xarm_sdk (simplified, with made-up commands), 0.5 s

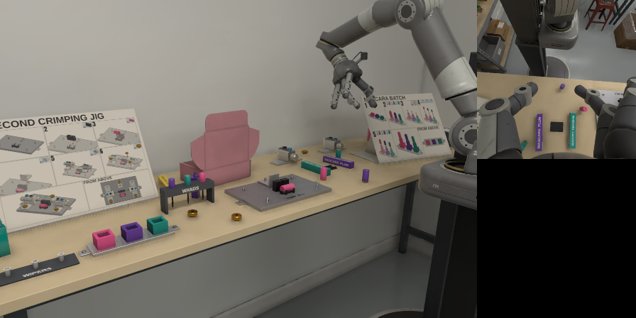R 53 -382 1122, 2 67 -74, 100 2 4, 71, tips 0 -48 176, 30 125 157, 0 46 178, -30 125 157. Base. Camera 1195 462 1283, -55 -79 -27, -82 57 0
arm.set_servo_cartesian([53.1, -382.4, 1121.6, 176.7, -41.8, 93.1])
arm.set_gripper_position(395)
arm.move_thumb(0.0, -48.2, 175.6)
arm.move_index(30.3, 124.8, 156.9)
arm.move_middle(0.0, 45.9, 177.8)
arm.move_ring(-30.3, 124.7, 157.0)
base.move(0.0, 0.0, 0.0)

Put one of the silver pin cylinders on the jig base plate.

arm.set_servo_cartesian([53.8, -382.3, 1121.6, 176.7, -41.8, 93.1])
arm.set_gripper_position(399)
arm.move_thumb(0.0, -48.6, 175.6)
arm.move_index(30.3, 125.1, 157.1)
arm.move_middle(0.0, 46.1, 177.8)
arm.move_ring(-30.3, 123.9, 157.3)
base.move(-130.3, 0.2, -0.1)
